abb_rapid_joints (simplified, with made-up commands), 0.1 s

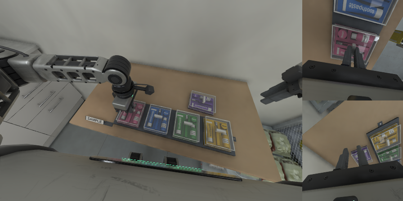R joints 125 87 -122 114 -81 84 141, 365 -376 138, 7 16 -98, -91 42 0, 24. L joints 74 42 -89 129 74 -90 -12, 312 122 43, 0 0 -100, -99 14 0, 8. Torso joints 392. Base. Head 7 56. Camera 110 8 431, 55 7 -83, 12 -99 0
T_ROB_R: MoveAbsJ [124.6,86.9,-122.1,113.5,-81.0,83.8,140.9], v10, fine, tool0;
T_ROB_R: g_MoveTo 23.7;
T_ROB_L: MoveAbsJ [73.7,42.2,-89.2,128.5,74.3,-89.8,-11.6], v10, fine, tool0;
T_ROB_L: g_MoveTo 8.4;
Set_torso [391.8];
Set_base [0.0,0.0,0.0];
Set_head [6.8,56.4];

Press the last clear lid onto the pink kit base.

T_ROB_R: MoveAbsJ [124.5,86.8,-122.1,113.5,-80.9,83.8,140.9], v10, fine, tool0;
T_ROB_L: MoveAbsJ [73.5,42.2,-89.4,128.5,73.9,-89.6,-11.7], v20, fine, tool0;
T_ROB_L: g_MoveTo 5.5;
Set_base [-0.2,0.0,0.0];
